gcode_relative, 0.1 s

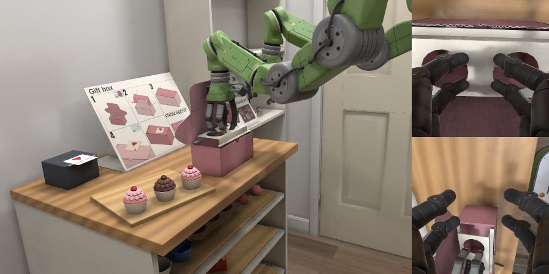R 485 -180 186, 21 2 -98, -98 0 -21, 55, tips 18 -36 147, 18 35 147, -18 35 147, -18 -35 147. L 522 21 118, 0 0 -100, -2 100 0, 27, tips 18 22 146, 18 -21 146, -18 -21 146, -18 21 146. Base. Camera -92 948 414, 57 -77 -28, -81 -58 -6

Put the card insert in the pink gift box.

T1 G91 G1 X0.0 Y0.0 Z0.0 A0.0 B0.0 C0.0 S55.2
T2 G91 G1 X0.2 Y0.1 Z-5.8 A0.0 B0.0 C0.0 S11.7
